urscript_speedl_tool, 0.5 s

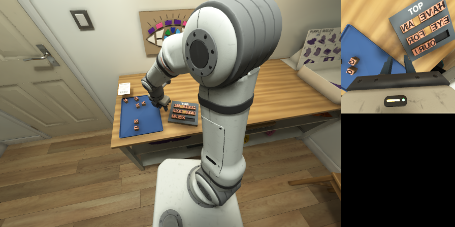R -44 541 440, 16 97 16, 83 -5 -56, 32. Camera 620, 0 80 59, 100 0 0

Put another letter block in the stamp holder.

speedl(in_tool([-0.037, -0.139, -0.016, -0.15, 0.22, -1.42]), a=5)
rq_move(181)
